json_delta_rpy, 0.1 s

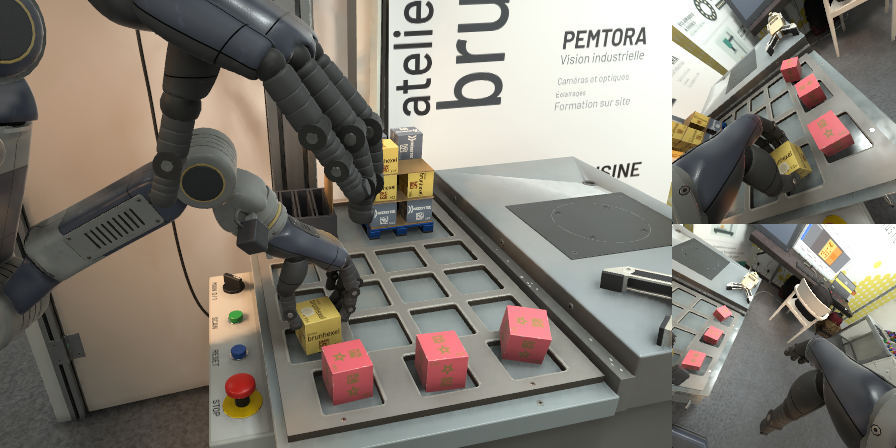R 398 -24 1040, 0 0 -100, 100 0 0, 96, tips 15 -12 123, 21 106 124, 4 106 125, -13 107 122, -28 104 102. L 407 226 765, 0 0 -100, -93 -36 0, 45, tips 15 -16 125, 21 -75 126, 4 -75 125, -13 -74 122, -27 -75 109. Base. Camera 458 -308 1157, -5 89 -44, 100 4 -2

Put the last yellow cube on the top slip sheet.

{"left": {"position": {"x": 3.6, "y": 7.0, "z": 14.6}, "grip": 0.29, "thumb": {"thumb_x": 0.0, "thumb_y": -3.3, "thumb_z": -0.6}, "index": {"index_x": 0.0, "index_y": 1.9, "index_z": 0.0}}}
